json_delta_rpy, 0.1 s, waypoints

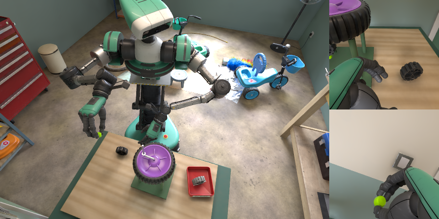R 643 -116 446, 58 10 -81, 78 -34 52, 15, tips 17 30 124, 24 61 126, 7 60 125, -10 44 56, -22 42 51. L 452 -2 108, 0 -61 -79, -100 -1 0, 58, tips 15 -10 125, 24 -83 125, 6 -83 126, -10 -40 66, -21 -39 60. Base. Camera 972 137 1018, -63 -2 -78, -7 100 3

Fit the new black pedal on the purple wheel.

{"right": {"position": {"x": -0.3, "y": 0.7, "z": 0.0}, "rotation": {"roll": -0.1, "pitch": 0.3, "yaw": 0.5}, "grip": 0.00, "thumb": {"thumb_x": 1.6, "thumb_y": 9.2, "thumb_z": -2.2}, "index": {"index_x": -1.2, "index_y": -6.1, "index_z": -2.0}, "middle": {"middle_x": -0.2, "middle_y": -3.3, "middle_z": -1.1}, "ring": {"ring_x": -0.1, "ring_y": 0.2, "ring_z": -0.4}, "little": {"little_x": 0.4, "little_y": 0.0, "little_z": 0.2}}, "left": {"position": {"x": 47.7, "y": -64.8, "z": 6.9}, "rotation": {"roll": 0.0, "pitch": -0.2, "yaw": 0.5}, "thumb": {"thumb_x": 0.1, "thumb_y": 0.2, "thumb_z": 0.0}, "index": {"index_x": 0.0, "index_y": -0.2, "index_z": 0.0}, "middle": {"middle_x": 0.8, "middle_y": 0.1, "middle_z": 0.0}, "ring": {"ring_x": -0.1, "ring_y": -0.2, "ring_z": -0.3}, "little": {"little_x": 0.8, "little_y": 1.1, "little_z": 1.4}}, "base": {"forward": -0.2, "left": 0.6, "turn_left": 0.0}}
